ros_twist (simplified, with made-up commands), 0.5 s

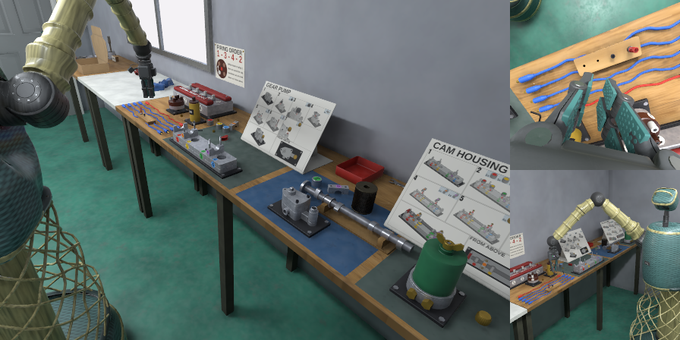R 804 -421 154, 0 0 -100, 99 -12 0, 18. Base. Camera -905 -671 641, 85 -16 -49, -17 -98 2

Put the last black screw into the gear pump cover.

twist: {linear: {x: 0.061, y: 0.038, z: -0.071}, angular: {x: 0.00, y: -0.01, z: 0.68}}
gripper: {position: 0.018}
cmd_vel: {linear: {x: 0.000, y: 0.000}, angular: {z: 0.000}}
